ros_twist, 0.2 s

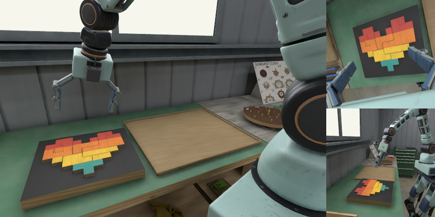R 551 194 209, 33 12 -94, -24 -95 -21, 138. Camera -15 362 438, 70 -60 -37, -64 -77 3

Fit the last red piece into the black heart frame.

finished: true
